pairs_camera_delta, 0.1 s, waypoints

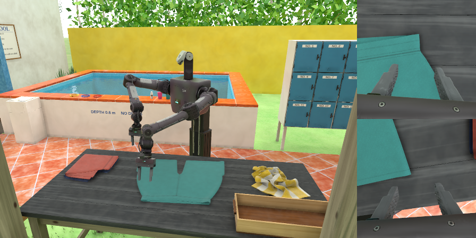R -307 188 1780, -2 96 29, -98 -8 20, 59. L -198 352 1407, -5 100 -2, -97 -4 23, 59. Base. Camera 898, -1 -94 -34

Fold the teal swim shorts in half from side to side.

R: position x=+14 y=+33 z=+1 rotation rx=+0.8 ry=-1.9 rz=-1.2 grip=-5 | L: position x=-1 y=+27 z=-23 rotation rx=-1.8 ry=-2.1 rz=+0.0 grip=-5 | base forward=+0 left=+0 turn_left=+0.0
